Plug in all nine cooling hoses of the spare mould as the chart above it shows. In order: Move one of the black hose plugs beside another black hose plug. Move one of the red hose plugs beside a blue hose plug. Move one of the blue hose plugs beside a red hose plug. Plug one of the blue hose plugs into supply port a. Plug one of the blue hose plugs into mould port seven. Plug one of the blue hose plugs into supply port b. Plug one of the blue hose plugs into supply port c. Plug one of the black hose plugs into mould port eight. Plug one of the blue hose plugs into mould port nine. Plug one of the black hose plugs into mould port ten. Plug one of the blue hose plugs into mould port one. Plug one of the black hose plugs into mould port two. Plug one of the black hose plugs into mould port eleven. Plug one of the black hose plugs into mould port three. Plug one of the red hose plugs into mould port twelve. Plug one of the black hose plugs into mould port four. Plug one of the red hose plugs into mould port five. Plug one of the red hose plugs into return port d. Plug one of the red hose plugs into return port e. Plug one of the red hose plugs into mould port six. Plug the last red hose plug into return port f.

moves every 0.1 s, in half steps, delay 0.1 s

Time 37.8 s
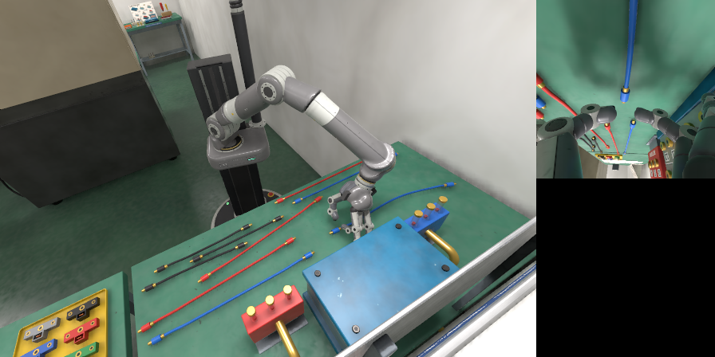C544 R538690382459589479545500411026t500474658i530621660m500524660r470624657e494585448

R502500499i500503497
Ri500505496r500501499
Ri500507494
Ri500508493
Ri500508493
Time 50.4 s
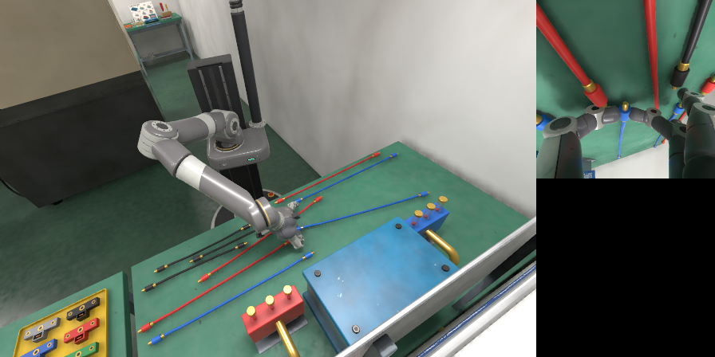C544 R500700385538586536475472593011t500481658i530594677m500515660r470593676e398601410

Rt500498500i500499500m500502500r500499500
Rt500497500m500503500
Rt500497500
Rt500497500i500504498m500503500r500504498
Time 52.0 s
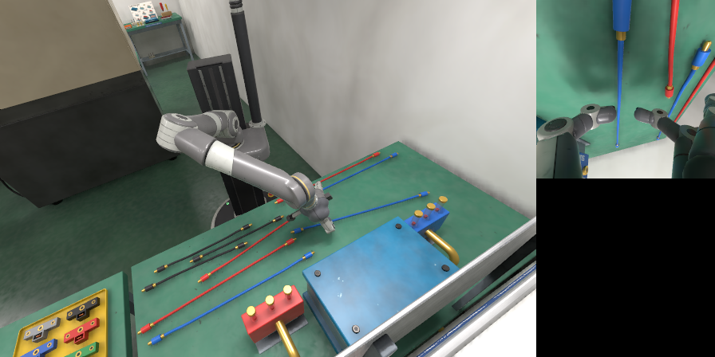C544 R528690392538587531474478594026t500474658i530624657m500523660r470623658e419595408

R615500531491500497500
R614500529491500497500e588510499
R614500529491500497500
R614502529492500496500
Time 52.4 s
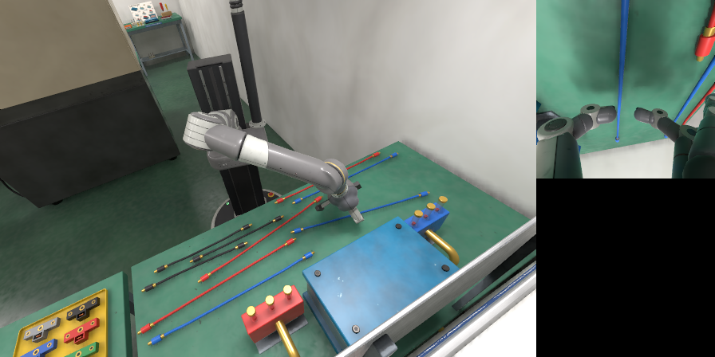C544 R554690399539588525473485595026t500474658i530624657m500523660r470624657e439596407

R615502531491500497500
R614500529491502497500
R616500528490500495500
R616502528490500495500
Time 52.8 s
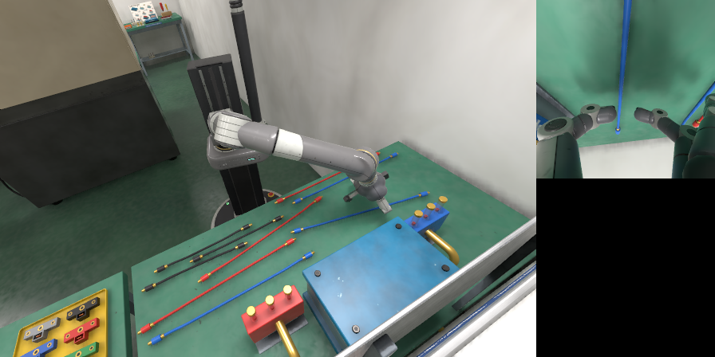C544 R579690406540589520472491596026t500474658i530624657m500523660r470624657e461600411

R614502529491500497500
R614500529491500497500
R607502527491500497500
R593502523491500497500
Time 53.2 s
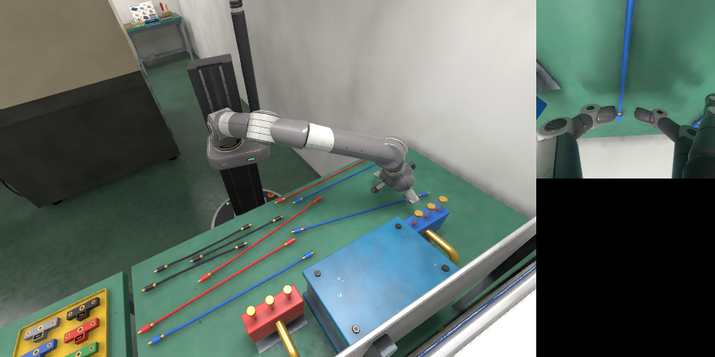C544 R608690413542589515471498596026t500474658i530624657m500523660r470624657e484607421

R570500516492502496500
R545500509
R525500505497500497500
R513500502
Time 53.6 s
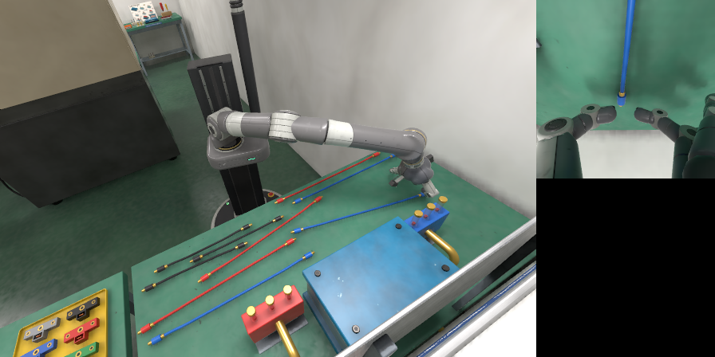C544 R624690417543589511472502596026t500474658i530624657m500523660r470624657e499615431

hold
R501500497
hold
hold
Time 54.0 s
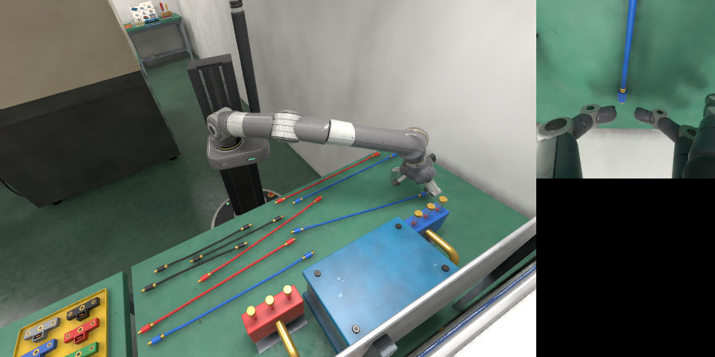C544 R626690417544589510471503596026t500474658i530624657m500523660r470624657e500615432

hold
R501520497
R505540494
R505546494
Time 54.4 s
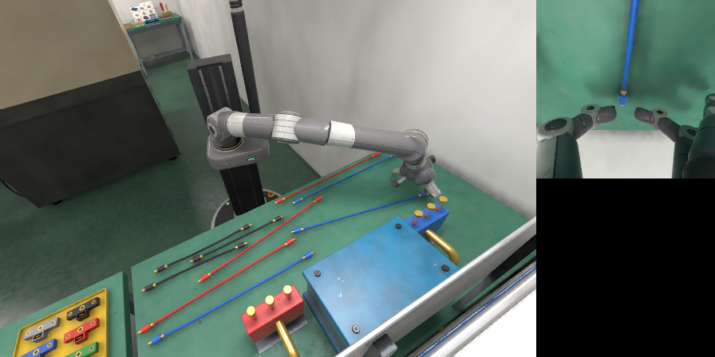C544 R626693417544589510471503596026t500474658i530624657m500523660r470624657e500617432

R503538497
R503532497
R501530497
R500526500t500504501m500496500
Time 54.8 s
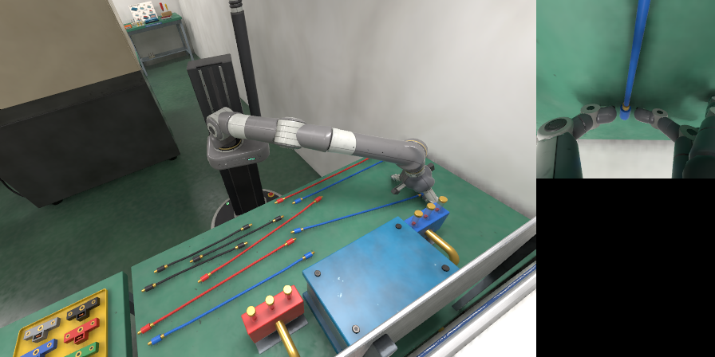C544 R627700416544589511472502596026t500474658i530628654m500523660r470624657e502622432

R501522502t500505500m500495500
Rm500495500
Rt500504500m500495500
Rt500503500m500495500
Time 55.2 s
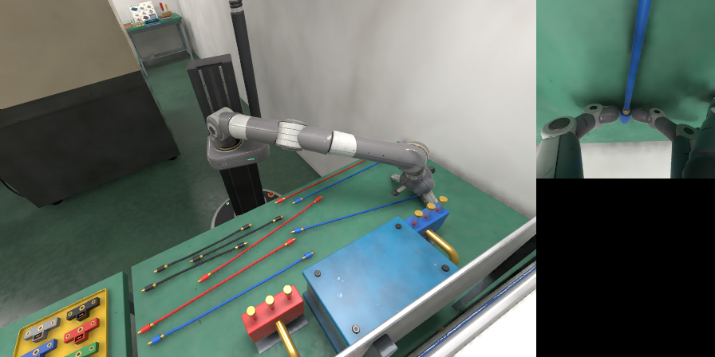C544 R627701416543589514472499596017t500478658i530628653m500519660r470624657e503625432

Rt500503500m500495500
Rt500501498m500495497r500500501
Rt500508495i500493507m500485491r500496503
Rt500515491m500476484r500493506
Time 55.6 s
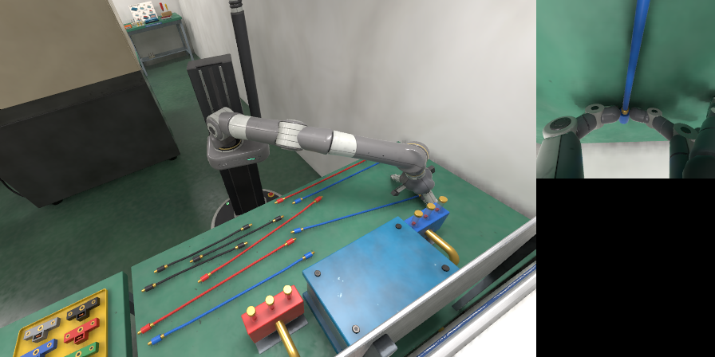C544 R627701416543589514472499596013t500480658i530628653m500515660r470625657e503625432

Rt500517490m500474482r500493506
Rt500518490i500491508m500473483r500492506
Ri500491508m500473482r500492506
Rt500518489r500492506
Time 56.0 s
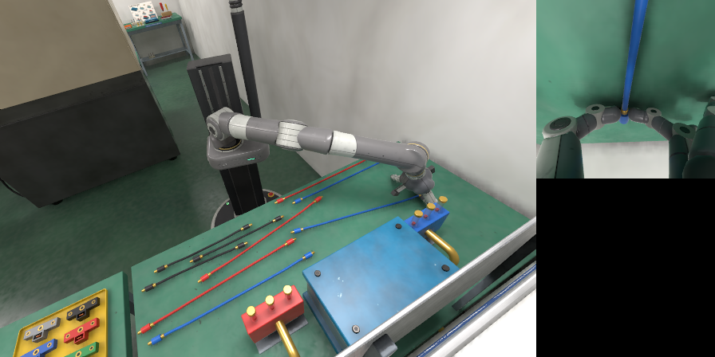C544 R627701416543589514472498596010t500481658i530627654m500514660r470615664e503625433

Ri500493506r500492505
Rr500492505
R504510499r500492505
R501488497488502495500r500492505e488476487
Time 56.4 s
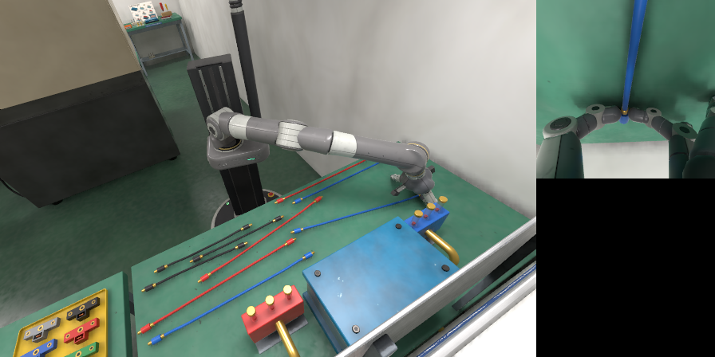C544 R627701416543589515472498596010t500481658i530627654m500514660r470606671e503625433

R497466497491508497500i500493506r500493504
R487454492495522497500i500493506
R475456487499534498500i500492506
R467468483504542499500i500492506r500498500
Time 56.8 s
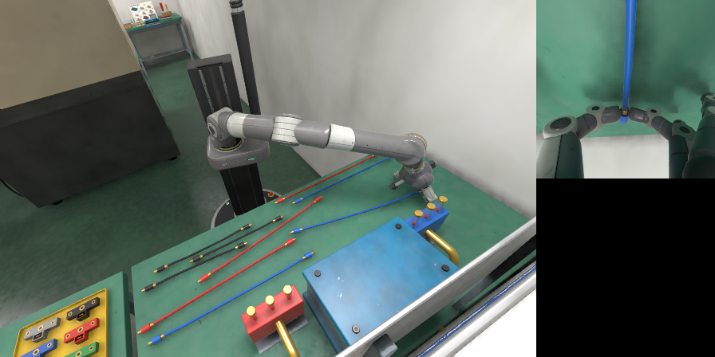C544 R625694415544589507484500599010t500481658i530620661m500514660r470598675e500618431

R463478482508548499500i500492506
R460480481510550499500i500492505r500498501
R461480483510550497500i500492505r500498501
R460480481510550497500i500492505
